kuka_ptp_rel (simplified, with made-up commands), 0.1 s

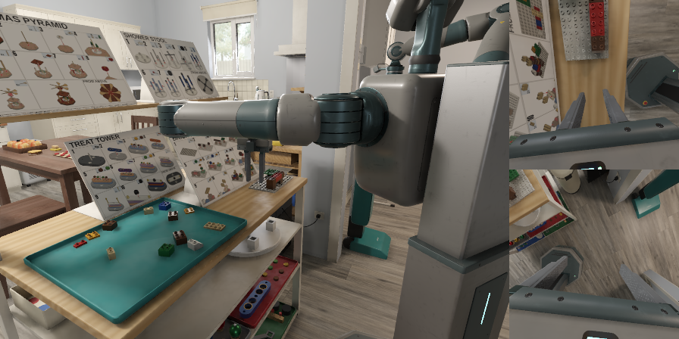R joints -15 130 21 118 126 -74 36, 460 -389 305, 0 0 -100, 0 -100 0, 128. L joints 88 46 -92 116 86 -88 22, 542 219 85, 1 0 -100, -74 -67 -1, 44. Torso joints 678. Base. Camera -431 671 458, 87 -40 -30, -42 -91 -1

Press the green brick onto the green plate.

L: PTP_REL {A1 -0.14, A2 3.41, A3 -0.14, A4 2.09, A5 -0.25, A6 0.22, A7 -0.87}
